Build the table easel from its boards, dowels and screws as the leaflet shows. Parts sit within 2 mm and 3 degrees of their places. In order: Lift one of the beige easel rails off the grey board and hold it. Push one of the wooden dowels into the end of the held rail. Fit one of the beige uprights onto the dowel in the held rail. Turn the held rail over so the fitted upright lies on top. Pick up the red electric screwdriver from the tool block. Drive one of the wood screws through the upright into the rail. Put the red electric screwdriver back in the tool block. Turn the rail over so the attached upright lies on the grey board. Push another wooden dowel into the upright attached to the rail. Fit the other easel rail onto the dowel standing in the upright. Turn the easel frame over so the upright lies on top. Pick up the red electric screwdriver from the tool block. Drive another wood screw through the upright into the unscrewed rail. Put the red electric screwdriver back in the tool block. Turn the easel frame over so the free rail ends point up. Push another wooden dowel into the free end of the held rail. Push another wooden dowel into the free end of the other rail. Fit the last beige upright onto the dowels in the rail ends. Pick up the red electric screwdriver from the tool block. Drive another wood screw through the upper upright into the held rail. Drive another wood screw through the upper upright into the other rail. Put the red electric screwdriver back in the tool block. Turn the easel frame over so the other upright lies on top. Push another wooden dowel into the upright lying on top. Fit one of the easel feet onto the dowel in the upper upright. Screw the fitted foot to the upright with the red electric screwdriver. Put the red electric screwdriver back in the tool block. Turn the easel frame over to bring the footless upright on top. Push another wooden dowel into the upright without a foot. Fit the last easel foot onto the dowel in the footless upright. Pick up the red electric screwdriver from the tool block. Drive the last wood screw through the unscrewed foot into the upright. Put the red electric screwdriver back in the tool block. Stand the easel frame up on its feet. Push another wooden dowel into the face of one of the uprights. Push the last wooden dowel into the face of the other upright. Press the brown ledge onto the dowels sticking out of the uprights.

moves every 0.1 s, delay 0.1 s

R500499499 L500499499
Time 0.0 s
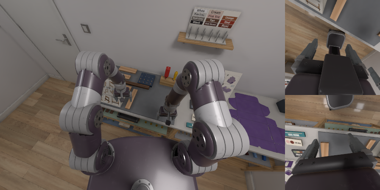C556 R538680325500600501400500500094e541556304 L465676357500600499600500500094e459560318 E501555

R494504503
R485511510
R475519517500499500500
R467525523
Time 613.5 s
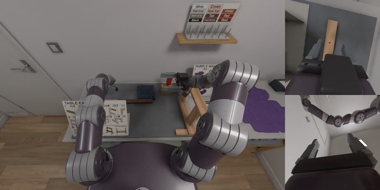C554 R525605351400499499501494400094e565556307 L408695389447585499498500600067e444602336 E499553

L500499499
hold
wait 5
L500508498
L501517496
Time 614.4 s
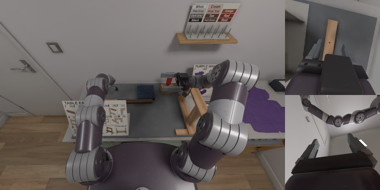C554 R525605351400499499501494400094e565556307 L408696390447585499497500600067e444603337 E499553

L502524495
L502528496500501499500
L501527497
L500523498
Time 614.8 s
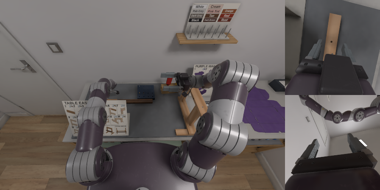C554 R525605351400499499501494400094e565556307 L409708388448585498498501600067e444612337 E499553

L500517498
L500511499
L500506499
L500503499
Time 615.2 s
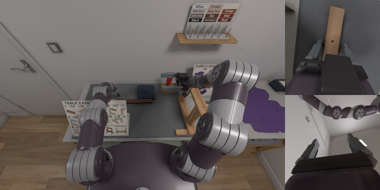C554 R525605351400499499501494400094e565556307 L409714388448585499498501600067e444618337 E499553

hold
hold
L500499499500500500460
L500499498500500500460
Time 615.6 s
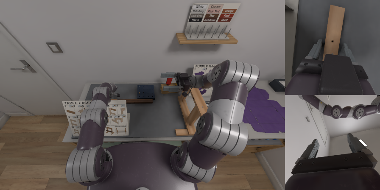C554 R525605351400499499501494400094e565556307 L409714388448585499498500600059e444619337 E499553

L500499498500500500460
L500498499500500500490
L500498499500500500490
L500499499501500500490
hold
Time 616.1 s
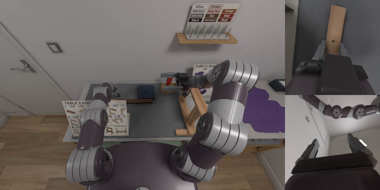C554 R525605351400499499501494400094e565556307 L409714388448585499498501600045e444619337 E499553

L500498499500500500500
hold
L500499499
hold
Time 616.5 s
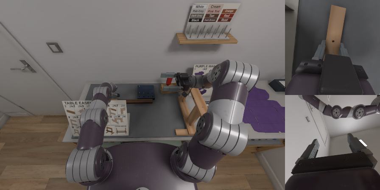C554 R525605351400499499501494400094e565556307 L409714388448585499498500600045e444619337 E499553

hold
L500489498
L500478498
L499466499499503502500
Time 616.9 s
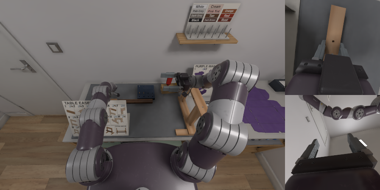C554 R525605351400499499502494400094e565556307 L409710388448585499498500600045e444614337 E499553

L498457500498508505500
L496454500498514510500
L495453501497520513500
L495454503496524514500
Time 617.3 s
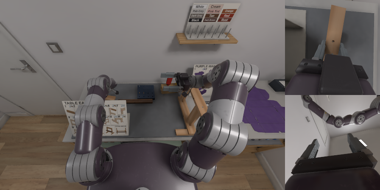C554 R525605351400499498502494400094e565556307 L407691389438578509520504598045e446596335 E499553

L497455504497524513500
L498455504498525512500
L499455504498525511500
L500455505498525510500
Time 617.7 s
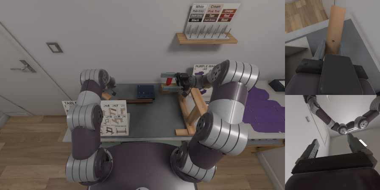C554 R525605351400499498502494400094e565556307 L406672391433566532554515583045e448579328 E499553

L502454506499526510500
L502453506500526510500
L503452507501526509500
L503450507501525510500
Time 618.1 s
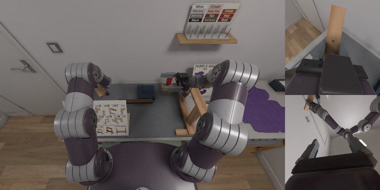C554 R525605351400499498502494400094e565556307 L407651395442557558580525555045e445563317 E499553

L505449505502525511500
L511451499501526511500
L518457491499525511500
L527465482496525511500
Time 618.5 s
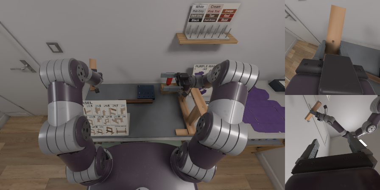C554 R525605351400499498502494400094e565556307 L412630395461549578590539521045e444551302 E499553

L533477475494525510500
L537486471492524510500
L538493468490523510500
L539496465487520508500
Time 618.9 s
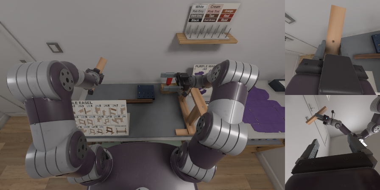C554 R525605351400499498502494400094e565556308 L428623383483554582583553483045e447542286 E499553

L540498463485517507500
L540499463485517507500
L541500462485517507500
L541500462485517507500
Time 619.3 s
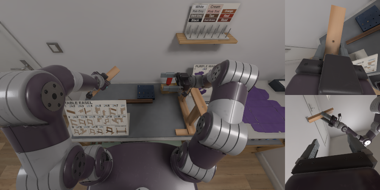C554 R525605351400499498502494400094e565556308 L445623366496571571568554451045e451537272 E499553

L542501462485519507500
L542503462485521507500
L543505461485522506500
L542507461485522505500
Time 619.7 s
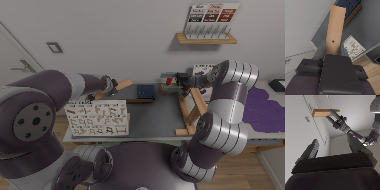C554 R525605351400499498502494400094e565556308 L462624350505585553543546422045e452534262 E499553

L541509461485521502500
L541513460486517496500
L541516461487513491500
L540517462487510488500
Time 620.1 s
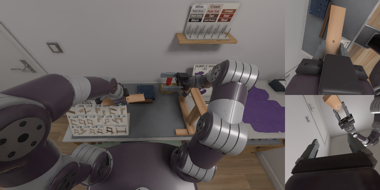C554 R525605351400499499502494400094e565556308 L480630333519593532521528406045e452534261 E499553

L539518461487508486500
L539517462488508486500
L538517463489507487500
L539517463489507488500
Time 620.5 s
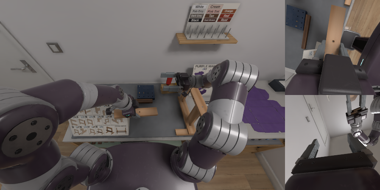C554 R525605351400499499502494400094e565556308 L496638317539591512514507401045e454537264 E499553

L538515465490507488500
L533512473493506490500
L527508482496505492500
L517504489497503495500
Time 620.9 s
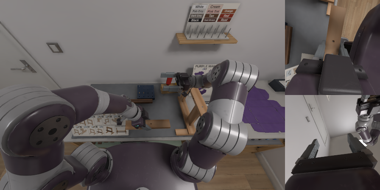C554 R525605351400499499501494400094e565556308 L511644305551586498504496400045e457541268 E499553

L508501495
hold
L501499499500500499500
hold
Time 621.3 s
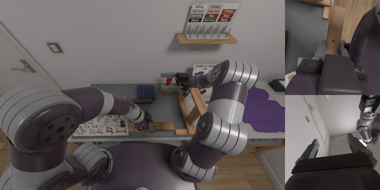C554 R525605351400499499501494400094e565556308 L513645304553585497503494400045e458541269 E499553

hold
hold
R499494499e500495500 L499494499e501493502
R499486499e500487500 L499486499e501485502
R499479499e500480500 L499480499e500480501
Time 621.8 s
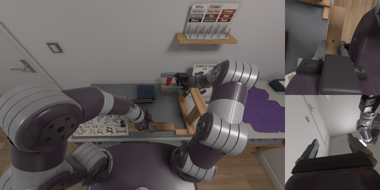C554 R525605351400499499501494400094e565555308 L513645304553585497503494400045e458540269 E499553

R499477498e500477500 L499477499e500478499
R499478498e500478501 L499477499e500478500
R499484499e501484501 L499483499e501483501
R499492499 L500492499e501493500
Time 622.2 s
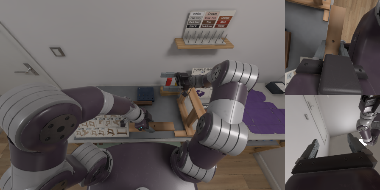C554 R525605351400499499501494400094e565556308 L513645304553585497503494400045e459541270 E499553

Le500499499
R500499499 L499499499
hold
hold
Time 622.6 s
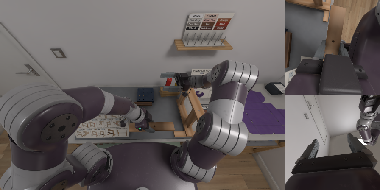C554 R525605351400499499501494400094e565556308 L513645304553585497503494400045e458541269 E499553

hold
B500495500
B501486500
B501475500
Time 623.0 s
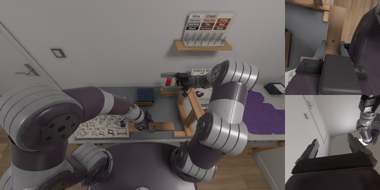C554 R525605351400500499501494400094e567556308 L514645304553585497503494400045e460541270 E499553

B501465499
B502457499
B502449499
B502443498
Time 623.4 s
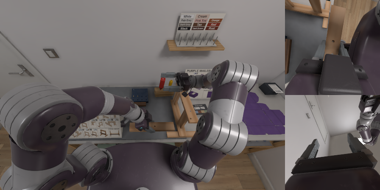C554 R525605351400499499501494400094e566556308 L513645304553585497503494400045e459541269 E499553

L501499499 B502440498
B503438499
B503438499
R499499499 B502439498
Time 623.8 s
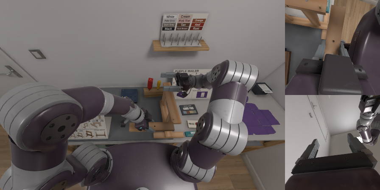C554 R525605351400499499501494400094e565556308 L513645304553585497503494400045e459541269 E499553

B502443498
B502448499
B502456499
B502463499
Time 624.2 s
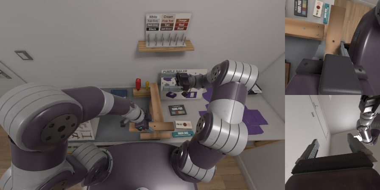C554 R524605351400499499502494400094e563556308 L512645304553585497503494400045e457541269 E499553

B501473499
B500483500
hold
hold
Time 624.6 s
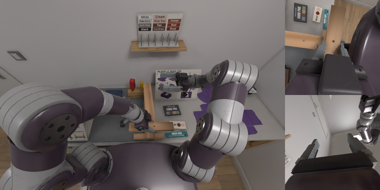C554 R523605351400499499502494400094e563556307 L512645304553585497503494400045e456541269 E499553

hold
hold
hold
hold
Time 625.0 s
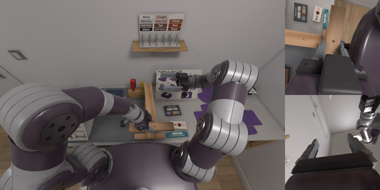C554 R525605351400499499501494400094e565556308 L513645304553585497503494400045e459541269 E499553

hold
hold
hold
R499510493 L499498500
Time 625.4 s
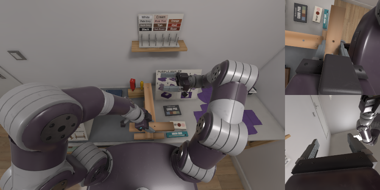C554 R525605351400499499501494400094e565556308 L513645304553585497503494400045e458541269 E499553

R500523486 L500498501
R501533481 L500499501500499500500
R501541478 L500499500
R500543476500499499500
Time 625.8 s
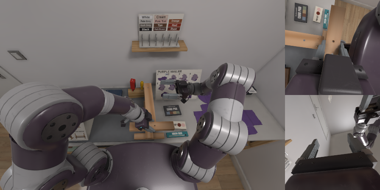C554 R525619344400498499501494400094e568563310 L513645304553585497504494400045e458541270 E499553

R500543476
R500544477
R500544479500499499500
R499546483
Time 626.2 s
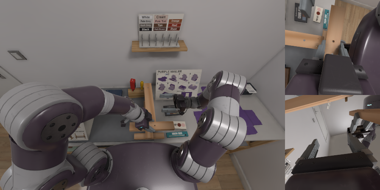C554 R526639334400499498502494400094e574575315 L513645304553585497504494400045e459541270 E499553

R498547488
R497549493
R496548498
R495548502500499499500
